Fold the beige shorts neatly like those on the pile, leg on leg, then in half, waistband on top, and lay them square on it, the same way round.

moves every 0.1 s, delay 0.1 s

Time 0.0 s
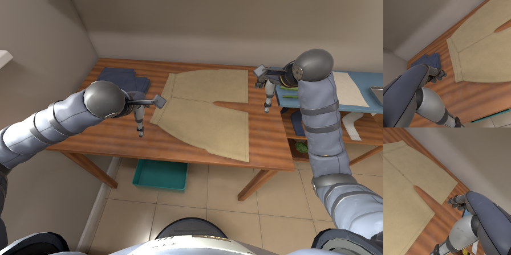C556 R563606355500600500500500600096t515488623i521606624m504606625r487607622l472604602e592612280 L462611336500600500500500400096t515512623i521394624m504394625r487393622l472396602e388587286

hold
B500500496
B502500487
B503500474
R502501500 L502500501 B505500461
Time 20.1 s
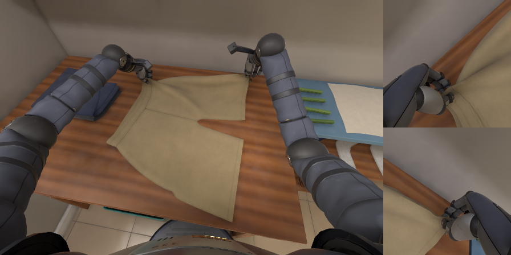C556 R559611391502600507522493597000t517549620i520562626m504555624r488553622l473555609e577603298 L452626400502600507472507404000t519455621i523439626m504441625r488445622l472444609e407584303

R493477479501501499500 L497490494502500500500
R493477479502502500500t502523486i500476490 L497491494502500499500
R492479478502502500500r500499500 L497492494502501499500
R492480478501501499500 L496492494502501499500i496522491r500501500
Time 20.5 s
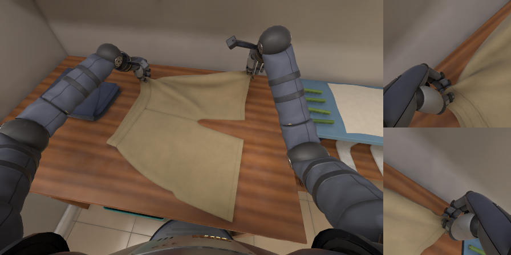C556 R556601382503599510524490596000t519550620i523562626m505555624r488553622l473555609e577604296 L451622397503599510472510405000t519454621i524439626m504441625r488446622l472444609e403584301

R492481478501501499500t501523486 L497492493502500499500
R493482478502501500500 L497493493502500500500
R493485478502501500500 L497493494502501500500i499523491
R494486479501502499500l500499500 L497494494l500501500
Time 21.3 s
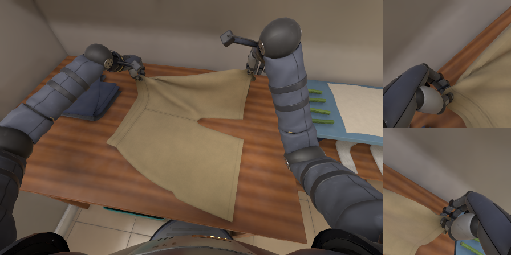C556 R549588364505599515528484595000t520550620i525561626m505554624r488552622l473554609e576605296 L448616392505599516470516406000t517454621i520438626m504441625r488446622l472445609e396584295

R498496493e511493502 L499498498
R500499497 Lt503473485
Li500524491
R500500500
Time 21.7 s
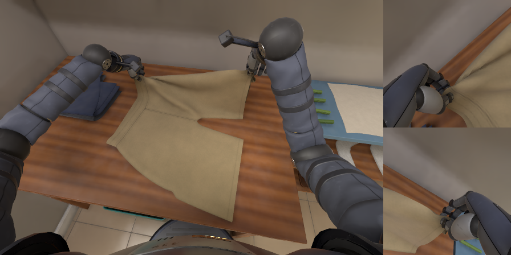C556 R548586361505599516529484594000t520550620i525561626m505554624r488552622l473554609e579603297 L448615392505599516470517406000t517454621i520438626m503442625r488446622l472445609e395584294

Lt502472484i499524490r500501500l500501500
Lm501510495
hold
Lr500501500
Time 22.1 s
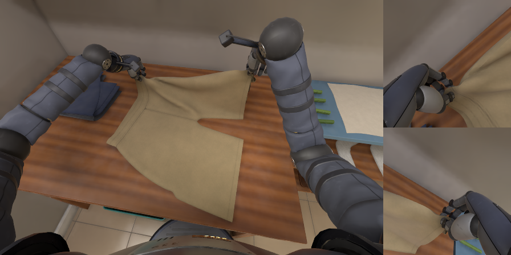C556 R548586361505599515529484594000t520550620i525561626m505554624r488552622l473554609e579603297 L448615392505599516470517406000t519453621i527440626m503443625r488447622l472445609e395584294

Li492522491
hold
hold
Li498525490
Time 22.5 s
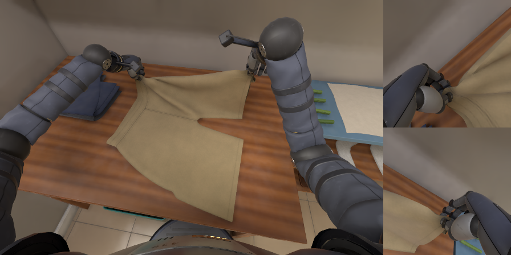C556 R548586361505599515528484594000t520550620i525561626m505554624r488552622l473554609e579603297 L448615392505599516470517406000t516452621i520438627m503443625r488448622l472446609e395584295

hold
hold
Li493523490l500501500
Lt502473484
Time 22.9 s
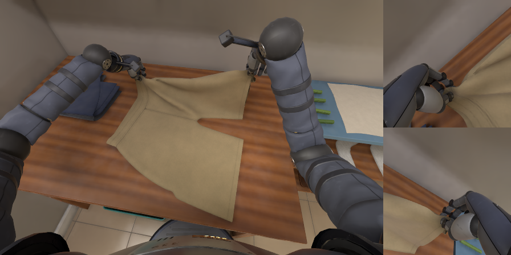C556 R548586361505599515528484594000t520550620i525561626m505554624r488552622l473554609e579603297 L448615392505599516470517406000t518453621i528441626m503443625r488448622l472446609e395584295

hold
hold
hold
hold
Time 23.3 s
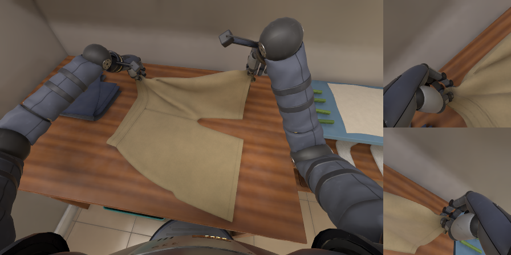C556 R548586361505599515528484594000t520550620i525561626m505554624r488552622l473554609e579603297 L448615392505599516470517406000t518452621i528441626m503443625r488448622l472447609e395584295

hold
hold
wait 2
B499500500
B492500502
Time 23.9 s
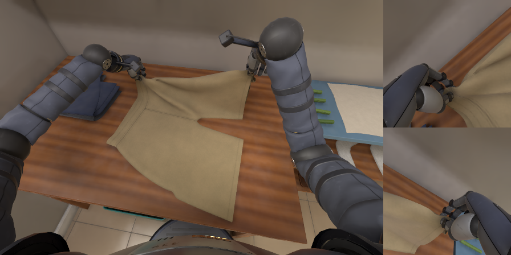C556 R548586361505599515528484594000t520550620i525561626m505554624r488552622l473554609e579603297 L448615392505599516470517406000t518452621i528441626m503443625r488448622l472447609e395584295

B478500504
B463500506
B452500507
B446500508
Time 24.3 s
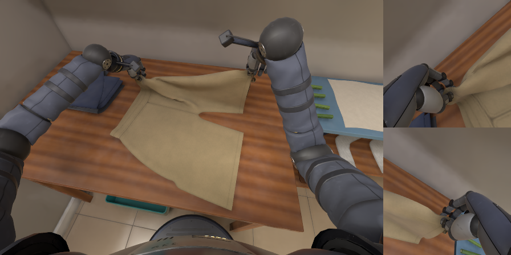C556 R549587360505599515528485595000t520550620i525561626m505554624r488552622l473554609e579603297 L448616391505599515470516406000t518452621i528441626m503443625r488448622l472447609e395584296

B446500508
L501501501 B451500508
B461500507
B474500505
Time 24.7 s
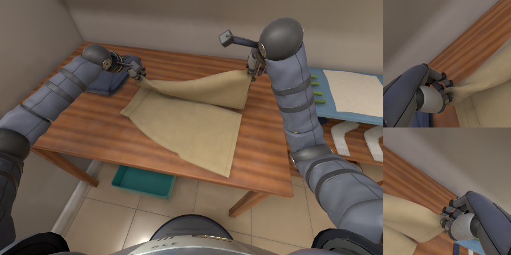C556 R548586361505599516528484594000t520550620i525561626m505554624r488552622l473554609e579603299 L448615392505599516470517406000t518452621i528441626m503442625r488448622l472447609e395584298

hold
hold
hold
hold
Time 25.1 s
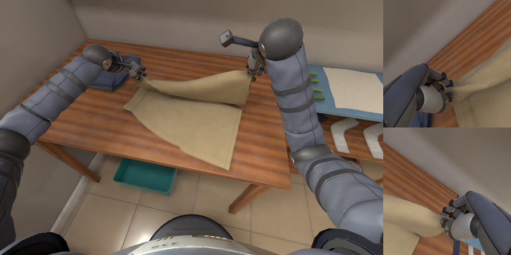C556 R548586361505599515529484594000t520550620i525561626m505554624r488552622l473554609e579603296 L448615392505599516470517406000t518452621i528441626m503442625r488448622l472447609e395584294

hold
hold
hold
hold
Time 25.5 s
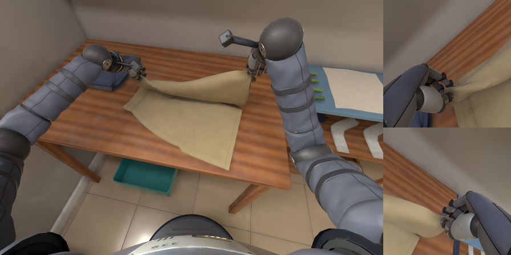C556 R548586361505599515528484594000t520550620i525561626m505554624r488552622l473554609e579603297 L448615392505599516470517406000t518452621i528441626m503442625r488448622l472447609e395585295

hold
hold
hold
hold
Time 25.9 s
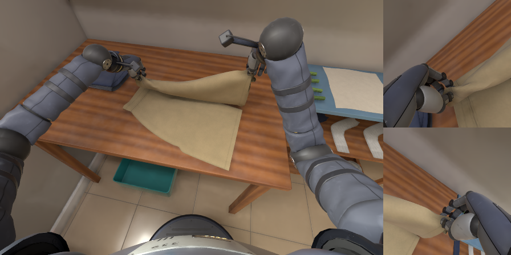C556 R548586361505599515528484594000t520550620i525561626m505554624r488552622l473554609e579603297 L448615392505599516470517406000t518452621i528441626m503442625r488448622l472447609e395584295

hold
hold
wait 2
R500500500 L500500500
Re501498496 Le501496499
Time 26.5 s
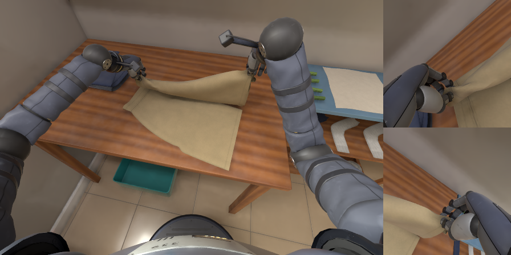C556 R548586361505599515528484594000t520550620i525561626m505554624r488552622l473554609e579603297 L448615392505599516470517406000t518452621i528441626m503442625r488448622l472447609e395584295

Re502496493 Le501494498
R500501499e503495492 Le501493498
Re503495491 L500501499e501492498
Re503493490 Le502490497
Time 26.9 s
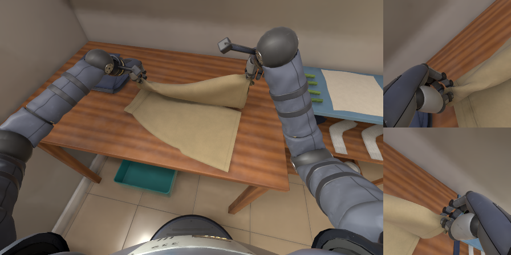C556 R548591361505599515528484595000t520550620i525561626m505554624r488552622l473554609e580606295 L448620392505599516470517406000t518452621i528441626m503442625r488448622l472447609e395587294

Re503492489 Le502489497
Re503491488 Le503489498
Re503490488 Le503488497
Re503489487 L501500500e503487498
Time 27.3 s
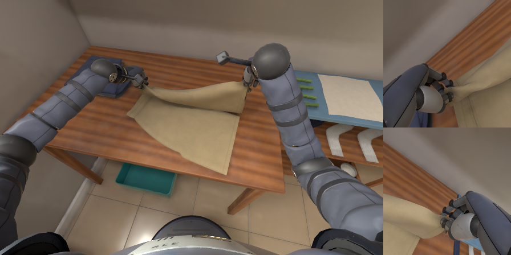C556 R548599361505599515529484594000t520550620i525561626m505554624r488552622l473554609e581610290 L448628392505599516470517406000t518452621i528441626m503442625r488448622l472447609e396590293

Re503489487 Le504487498
Re503488488 Le504487498
Re503488488 Le504487498
Re503488488 Le504487498
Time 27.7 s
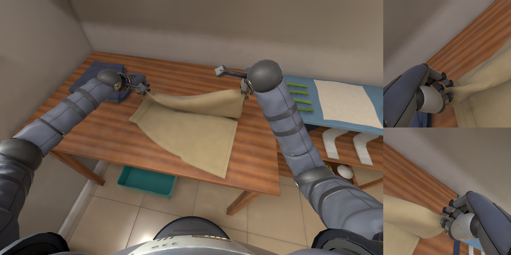C556 R548609361505599515528484595000t520550620i525561626m505554624r488552622l473554609e582614283 L448638392505599516470517406000t518452621i528441626m503442625r488448622l472447609e398593292

R501499500e503487489 Le504487498
Re502488490 L500499500e504488498
Re502489491 Le504489499
Re501490492 Le503491499
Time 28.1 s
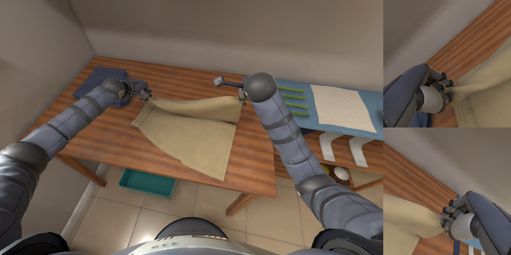C556 R549616361505599515529484594000t520550620i525561626m505554624r488552622l473554609e583617280 L448645392505599516470517406000t518452621i528441626m503442625r488448622l472447609e400596291

Re501492494 Le503492499
R500499499 L500499500
Re501496498 Le501496500
hold
